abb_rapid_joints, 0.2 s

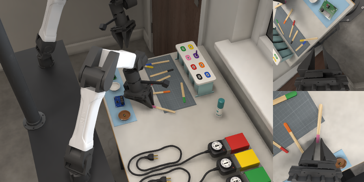R joints 44 40 92 48 102 -93, 414 -67 11, 16 -15 -98, -69 -73 0, 15. L joints -10 27 103 49 62 36, 410 254 72, 11 -46 -88, -69 60 -40, 27. Camera 79 -955 1171, 20 63 -75, 94 -35 -5
T_ROB_R: MoveAbsJ [44.1,39.9,91.8,47.6,102.3,-92.6], vmax, fine, tool0;
T_ROB_R: g_MoveTo 15.0;
T_ROB_L: MoveAbsJ [-9.7,26.8,102.6,48.7,61.6,36.4], vmax, fine, tool0;
T_ROB_L: g_MoveTo 26.6;

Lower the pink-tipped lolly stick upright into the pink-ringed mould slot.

T_ROB_R: MoveAbsJ [44.1,39.9,91.8,47.7,102.4,-92.5], vmax, fine, tool0;
T_ROB_R: g_MoveTo 8.8;
